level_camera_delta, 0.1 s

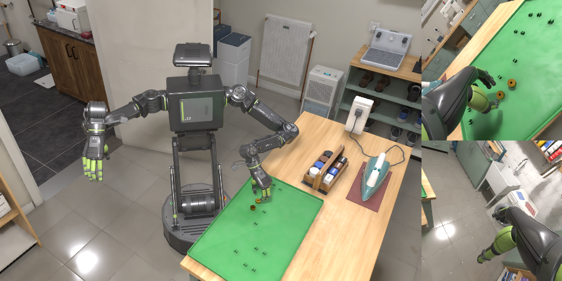R -411 906 921, 0 100 0, -4 0 -100, 96, tips 15 -12 123, 21 106 124, 4 106 125, -13 107 122, -28 104 102. L 229 1197 1039, 0 100 0, -64 0 77, 34, tips 14 -22 124, 23 -71 125, 6 -71 125, -10 -40 66, -22 -39 59. Base. Camera 1256, 0 64 77, 100 0 0

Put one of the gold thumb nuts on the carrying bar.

R500500500t500500500 L502520501500500500499t500500500i500500500m501500500r500500500l500500500 B500500500
